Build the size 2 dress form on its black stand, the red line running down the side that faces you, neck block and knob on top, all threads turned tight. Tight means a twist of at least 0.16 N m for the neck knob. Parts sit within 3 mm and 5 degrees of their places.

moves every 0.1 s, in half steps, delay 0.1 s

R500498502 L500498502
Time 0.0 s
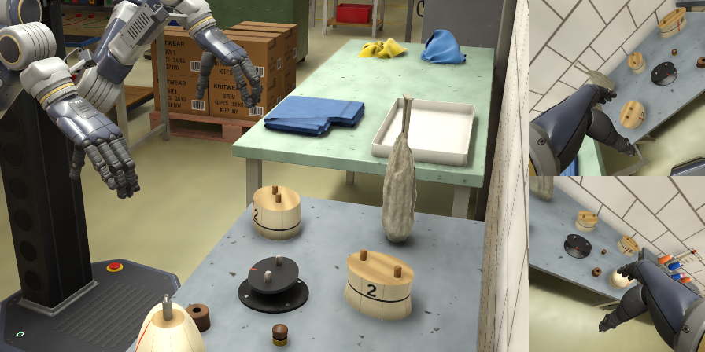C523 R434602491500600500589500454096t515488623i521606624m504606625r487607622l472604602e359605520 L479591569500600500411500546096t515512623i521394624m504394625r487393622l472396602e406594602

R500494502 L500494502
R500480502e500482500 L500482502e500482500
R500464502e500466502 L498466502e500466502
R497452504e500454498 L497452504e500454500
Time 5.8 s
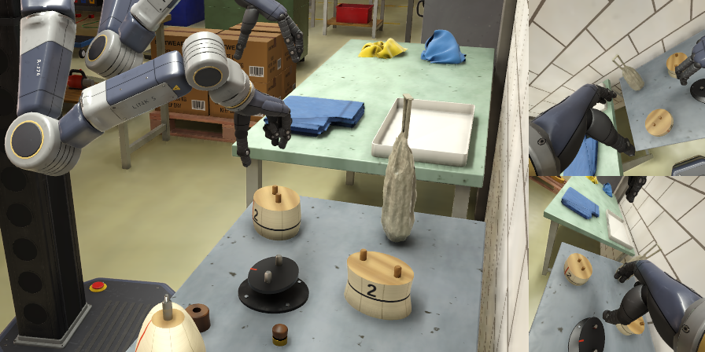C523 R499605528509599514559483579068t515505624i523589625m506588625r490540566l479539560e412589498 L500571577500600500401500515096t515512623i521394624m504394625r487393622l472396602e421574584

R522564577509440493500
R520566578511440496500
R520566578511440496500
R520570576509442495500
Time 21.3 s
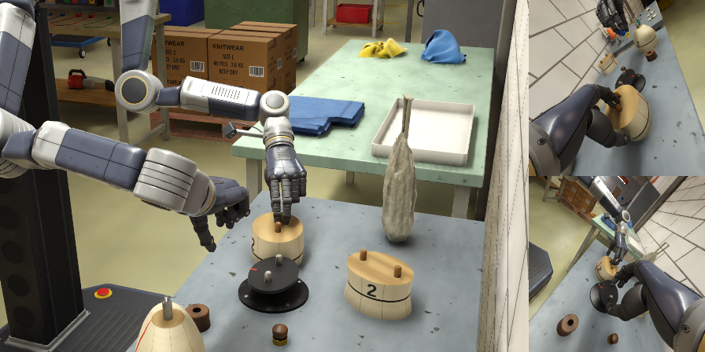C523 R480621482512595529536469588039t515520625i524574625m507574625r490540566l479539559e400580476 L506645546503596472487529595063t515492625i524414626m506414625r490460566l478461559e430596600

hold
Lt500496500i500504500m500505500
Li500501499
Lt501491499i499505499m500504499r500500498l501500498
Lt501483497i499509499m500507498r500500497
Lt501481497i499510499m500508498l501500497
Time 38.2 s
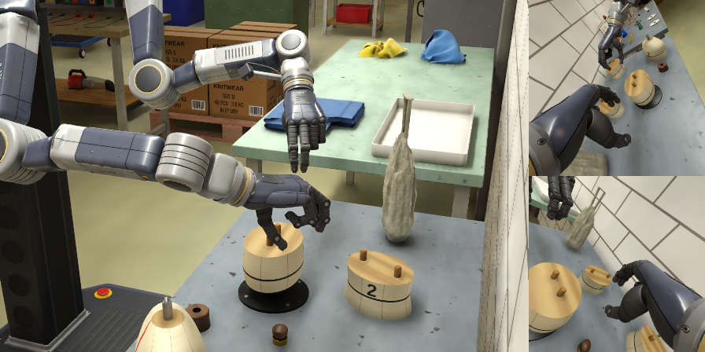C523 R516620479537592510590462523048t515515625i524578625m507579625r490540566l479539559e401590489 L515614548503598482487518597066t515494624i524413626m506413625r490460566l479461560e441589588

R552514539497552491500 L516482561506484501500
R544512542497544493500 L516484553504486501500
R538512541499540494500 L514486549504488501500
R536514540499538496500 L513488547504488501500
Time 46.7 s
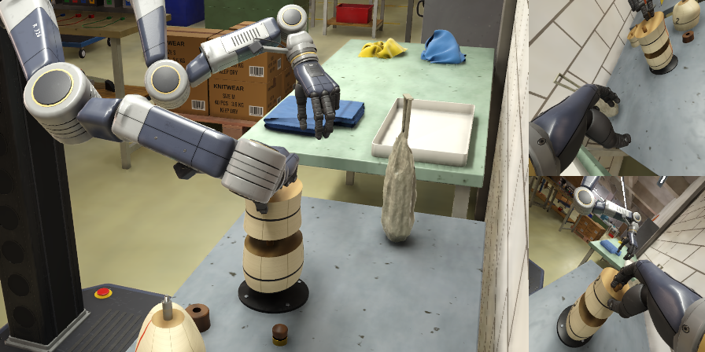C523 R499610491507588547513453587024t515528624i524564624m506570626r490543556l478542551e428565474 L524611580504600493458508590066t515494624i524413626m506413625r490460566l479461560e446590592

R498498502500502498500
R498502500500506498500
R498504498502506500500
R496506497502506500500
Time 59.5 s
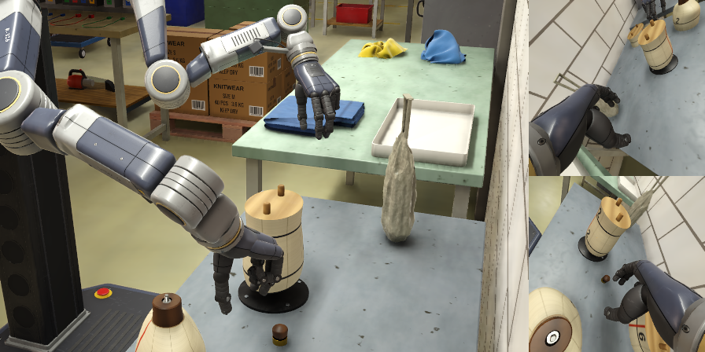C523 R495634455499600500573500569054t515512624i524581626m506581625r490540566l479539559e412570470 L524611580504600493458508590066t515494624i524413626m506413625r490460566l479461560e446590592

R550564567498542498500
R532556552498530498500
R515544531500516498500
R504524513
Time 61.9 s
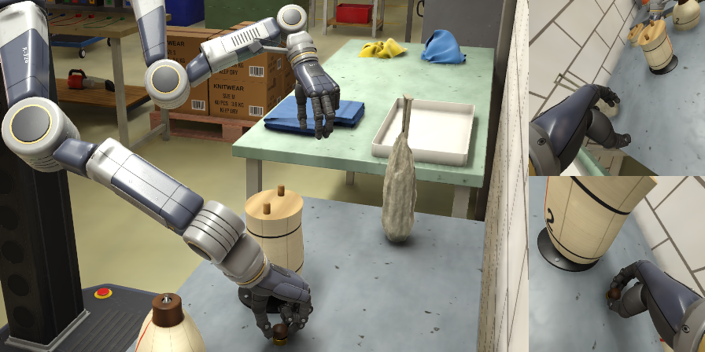C523 R505657468500600500589500545017t516530623i524562625m506564625r490540564l478539558e416579480 L524611580504600493458508590066t515494624i524413626m506413625r490460566l479461560e446590592

R496480499500498500500t500511497i499495498m500494498r500500497l501501497
R490460496500494500500r500500497
R474438488500482500500r500500497l500500498e476482472
R455424478500468500500r500500497l500500498e474472463
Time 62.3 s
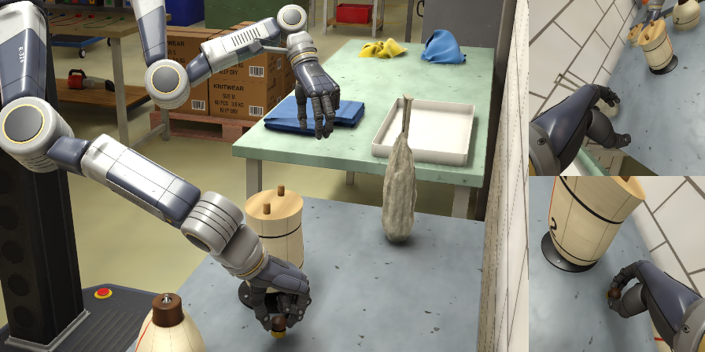C523 R502649466500600500586500551018t516530623i523562625m506564625r490540561l479540555e412577476 L524611580504600493458508590066t515494624i524413626m506413625r490460566l479461560e446590592

R442416468500456500500t500512496i499494498m500493497l500500498e476466462
R435414465502450500500t501514496i499493498m499492497r500501497l500501498e484462463
R429418464502446500500t501516495i499492498m499491497l500501498e488458464
R427420462500446500500t501517495l500501498
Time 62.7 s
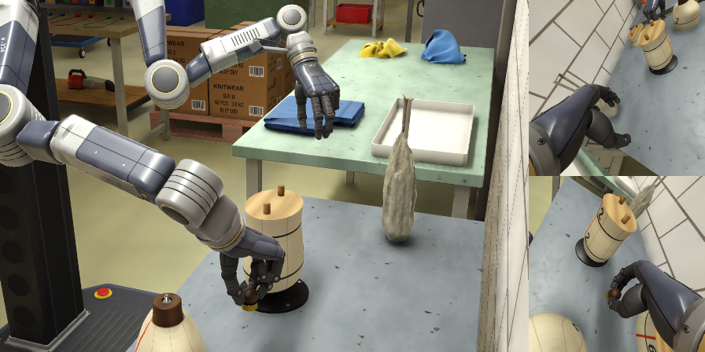C523 R489632459500600500563500578017t515531623i523562625m506564625r490541558l478541553e406570468 L524611580504600493458508590066t515494624i524413626m506413625r490460566l479461560e446590592

R427422462500444500500t501518494i499491497m500490496r500501499
R427426462502444502500m500489496l500501499
R427434462502446502500
R433446465500448500500t501518494r499501499
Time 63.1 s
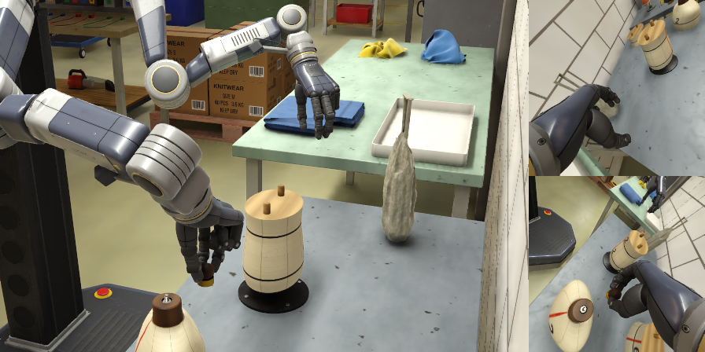C523 R473616450500600500527500596016t515531623i524561625m506564625r490541557l478542551e405561462 L524611580504600493458508590066t515494624i524413626m506413625r490460566l479461560e446590592

R446472473500458500500
R460498481500470502500
R477522490500482502500t500515495i498493498m500491496r500501499
R490532498t500512497i499495499m500492497
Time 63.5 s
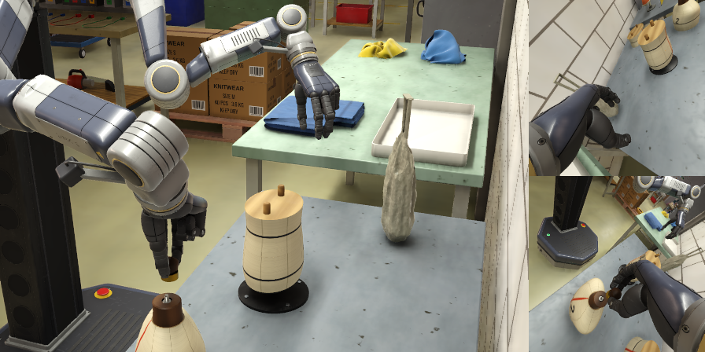C523 R464615445500600500503500600016t515531623i524561625m506564625r490542556l478542551e405557461 L524611580504600493458508590066t515494624i524413626m506413625r490460566l479461560e446590592

R497522504
hold
R498498502500500500500
R498498502
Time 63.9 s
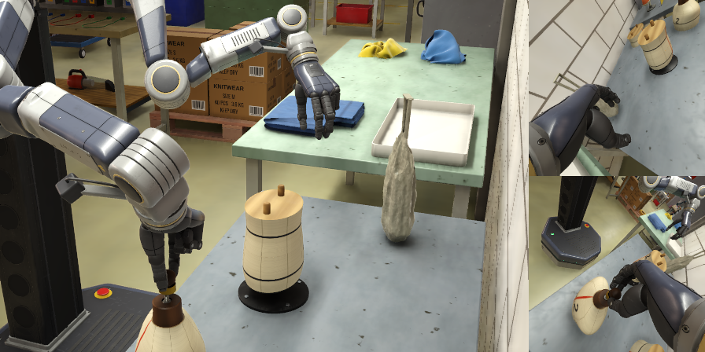C523 R464618445500600500503500600017t515530624i524561625m506564625r490543556l478542551e406558461 L524611580504600493458508590066t515494624i524413626m506413625r490460566l479461560e446590592

hold
R500498502
R498502500
R498506498
R498508500
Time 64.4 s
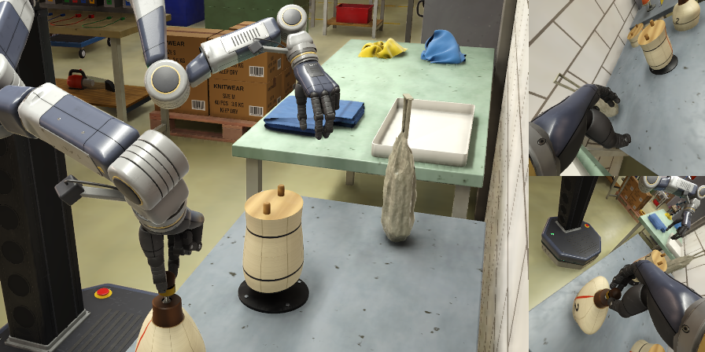C523 R464619444500600500503500600017t515530624i524561625m506564625r490543556l478542551e407558462 L524611580504600493458508590066t515494624i524413626m506413625r490460566l479461560e446590592

R498510502e506494499
R499508504e506494499
R500504502e506498501
hold
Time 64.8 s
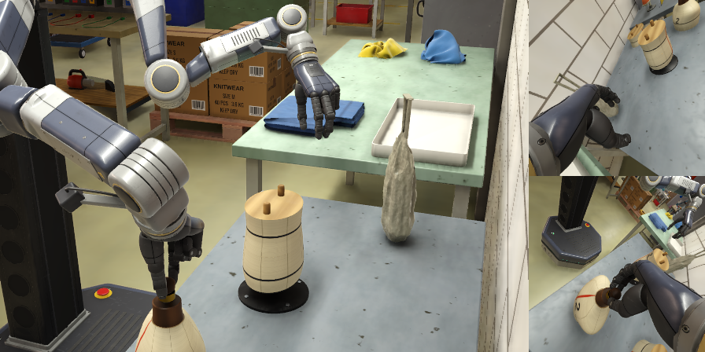C523 R464621444500600500503500600017t515530624i524561625m506564625r490543556l478542551e407558462 L524611580504600493458508590066t515494624i524413626m506413625r490460566l479461560e446590592

hold
hold
R500498502500516500500
R497500504500536500500
R497500504500566500500
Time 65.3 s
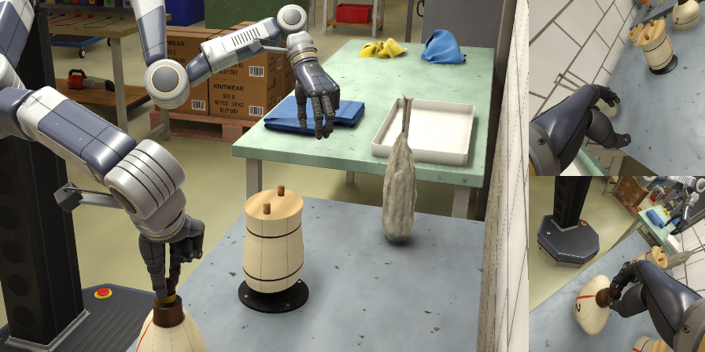C523 R464621444500600500516500599017t515530624i524561625m506564625r490543556l478542551e404560462 L524611580504600493458508590066t515494624i524413626m506413625r490460566l479461560e446590592

R497500506500592500500t500514496
R495500505500604500500t500516495i498494498m500491496e395558534
R497500506500606500500t501518494i498493498m500490496
R499500506500606500500t502519493i498492497m500489495
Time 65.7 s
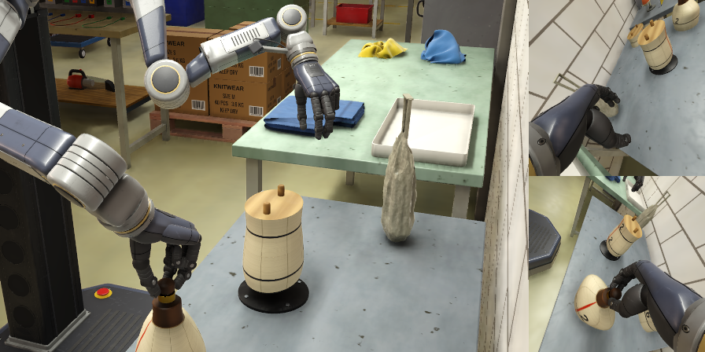C523 R463621445500600500577500563017t514530624i524560625m506564625r490543556l478542551e383572469 L524611580504600493458508590066t515494624i524413626m506413625r490460566l479461560e446590592

R499500506500608500500t502519494e432556568
R499500506500608500500
R501500506498606500500
R503500507498606500500
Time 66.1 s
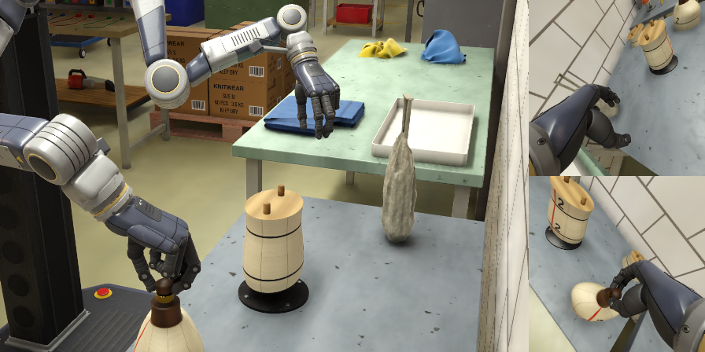C523 R463621445500600501600500498016t514531624i523560625m506564625r490543556l478542551e373581480 L524611580504600493458508590066t515494624i524413626m506413625r490460566l479461560e446590592

R503500507500606500500
R503498505500606500500
R504498503500606500500e553532537
R504500503498606502500
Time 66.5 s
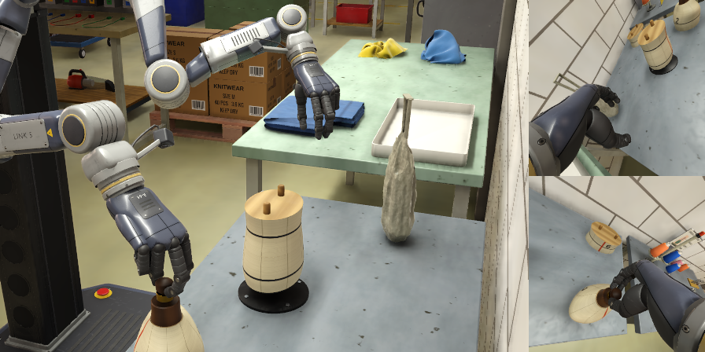C523 R464621446501600501561501421016t514530624i523560625m506564625r490543556l478542551e379593496 L524611580504600493458508590066t515494624i524413626m506413625r490460566l479461560e446590592

R502500502498606502500e567502485
R502498502500608502500
R502498500500606502500t503519494i499493498
R502498500498596502500e585474463
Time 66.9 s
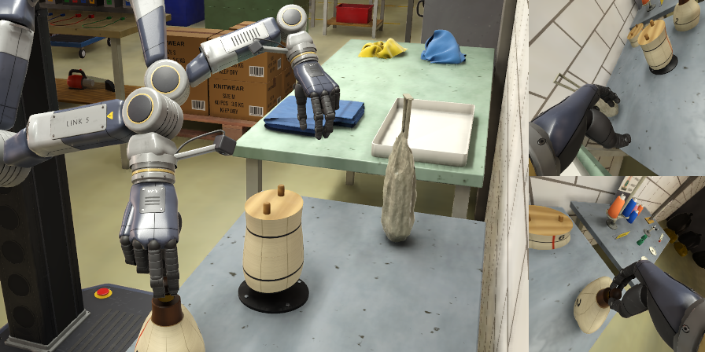C523 R465621445501600501487501401016t514530624i523560625m506564625r490543556l478542551e395592492 L524611580504600493458508590066t515494624i524413626m506413625r490460566l479461560e446590592

R500498500500584502500
R500498500500564502500
R500498502500544502500
R500498502500524500500t502516495i499494498m500490496
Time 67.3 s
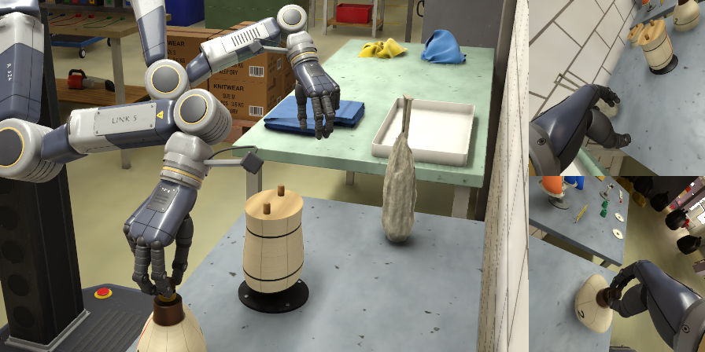C523 R465621445500600500441500419016t515531624i524560625m506564625r490543556l478542551e407588488 L524611580504600493458508590066t515494624i524413626m506413625r490460566l479461560e446590592

Rt502513496i499496499m500492497
hold
R498498502
Rt501510498i499496499m500494498
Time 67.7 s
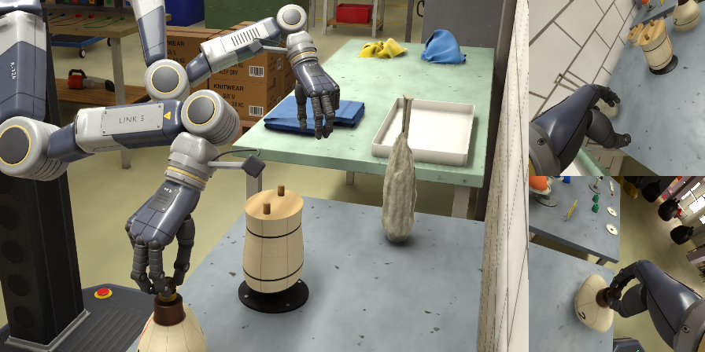C523 R465621445500600500438500421017t515530624i524561625m506564625r490543556l478542551e408588487 L524611580504600493458508590066t515494624i524413626m506413625r490460566l479461560e446590592

R495498505t500503499i500499499m500498499
R495496507500498500500t500499500i500501500m500501500
R495496507500490500500t500498500i500502500m500502500
R497496506500480500500t500497500i500503500m500503500
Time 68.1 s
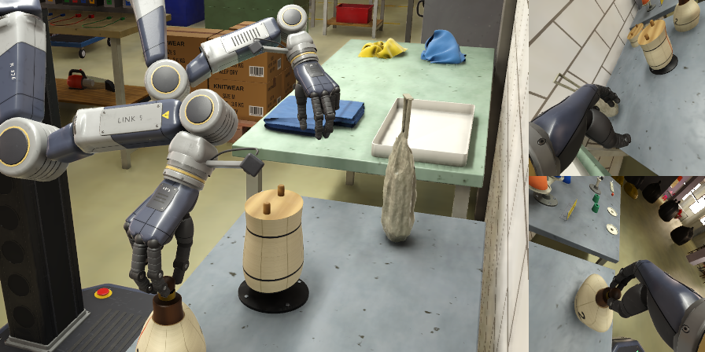C523 R465621446500600500441500419020t515529624i524563625m506565625r490543556l478542551e407588488 L524611580504600493458508590066t515494624i524413626m506413625r490460566l479461560e446590592

R498498502500462500500t500496500i500504500m500504500
R498498502500442500500t500497500e450514508
R498498502500422500500i500504500m500501500r500499502l500499501
R498500502500406500500r500497503l500500503e423520528
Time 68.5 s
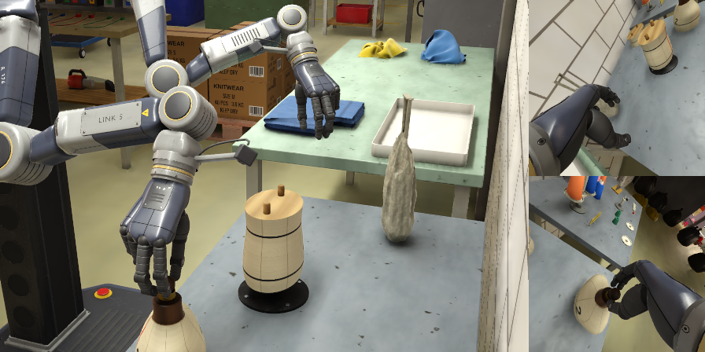C523 R464621446500600501479501402028t515525624i524567625m506569625r490543556l478542551e397592491 L524611580504600493458508590066t515494624i524413626m506413625r490460566l479461560e446590592

R500500502500400500500r500498506l500499504
R500498502500400500500r500499504l501498506e432510532
R500498502498400498500r500500503e439500516
R498498502498400498500r500500502l500499502
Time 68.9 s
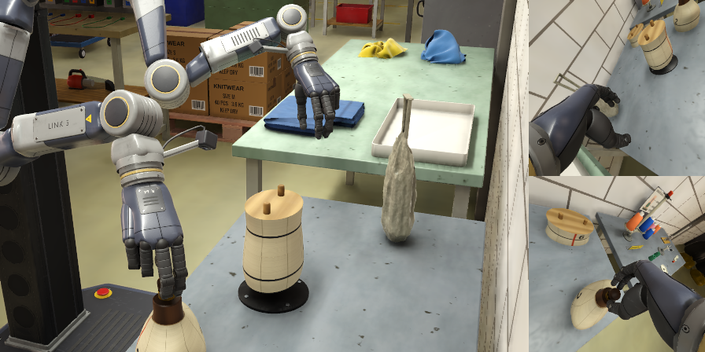C523 R465621446500600501543501410028t515525624i524569625m506569625r490540561l478540556e385594496 L524611580504600493458508590066t515494624i524413626m506413625r490460566l479461560e446590592

R498498502500400500500m500501500r500500502l500500502
R498498500500398500500r500500502
R498500500500398500500r500500502
R496500499502400500500r500500502l501500501
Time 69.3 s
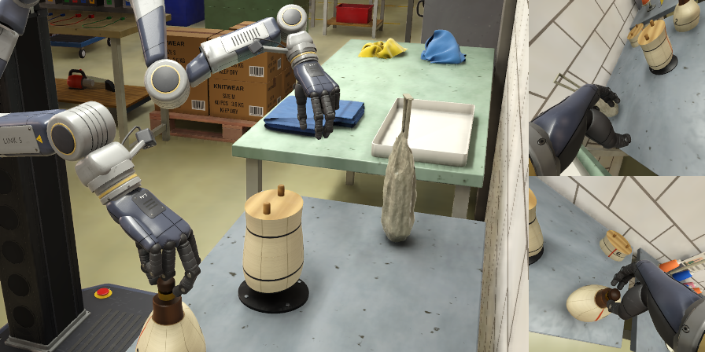C523 R465621446500600500593500464029t515525624i524569625m506569625r490540564l478539559e374589491 L524611580504600493458508590066t515494624i524413626m506413625r490460566l479461560e447590592

R498498502502400500500r500500502
R500496502502398498500
R500496502500398498500e552442429
R500496500500400498500
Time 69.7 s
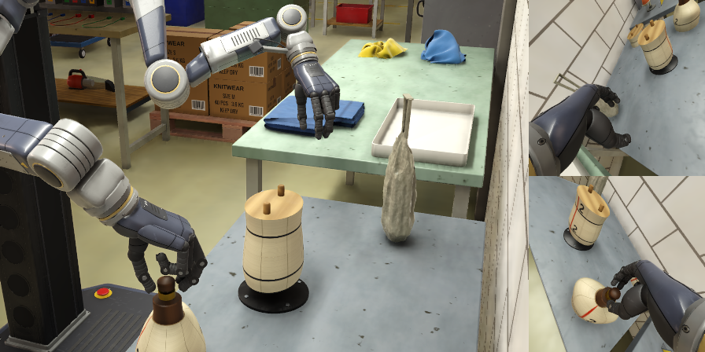C523 R464622446500600500589500546029t515525624i524569625m506569625r490540566l479539559e378575472 L524611580504600493458508590066t515494624i524413626m506413625r490460566l479461560e446590592

R500496502500400500500
R502496502500398500500
R500496502500398500500
R500498502500404498500e599446480
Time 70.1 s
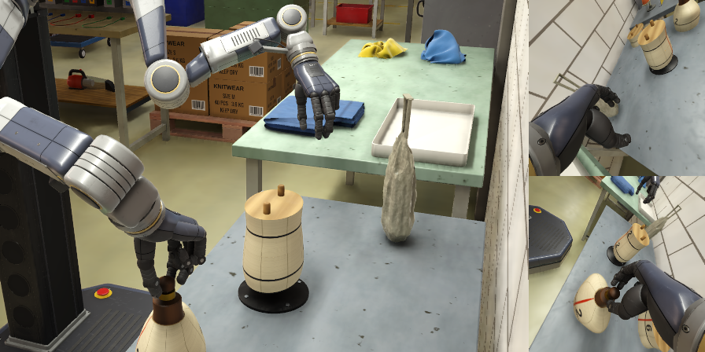C523 R464621446500600500533500594029t515525624i524569625m506569625r490540566l479539559e398563463 L524611580504600493458508590066t515494624i524413626m506413625r490460566l479461560e446590592

R500500502500426500500
R498502502498450500500
R498506502498464500500
R498506502500474500500
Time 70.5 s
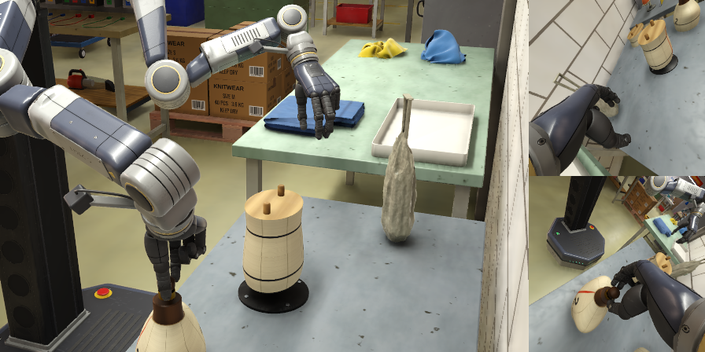C523 R464622446500600500490500599029t515525624i524569625m506569625r490540566l479539559e410557462 L524611580504600493458508590066t515494624i524413626m506413625r490460566l479461560e446590592

R500502502500486500500
hold
hold
R495498503t500503500i499496500m500496500
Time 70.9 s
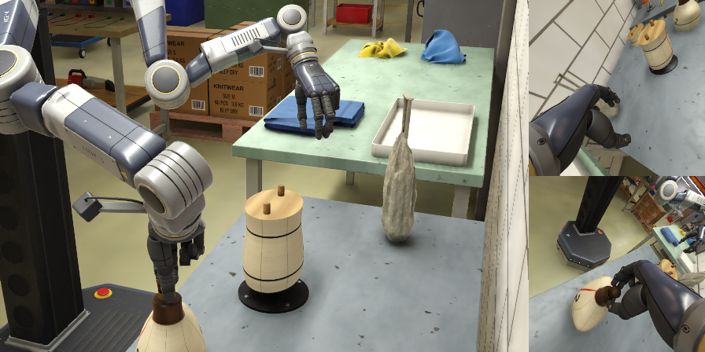C523 R465623446500600500483500599029t515525624i524569625m506569625r490540566l479539559e413557462 L524611580504600493458508590066t515494624i524413626m506413625r490460566l479461560e446590592

R495498503500502500500t500504500i499495500m500490500
R497500504500516500500t500504500m500495500
R499502504500534500500t500504500i500495500m500495500
R497502504500560500500t500504500i500495500m501500500
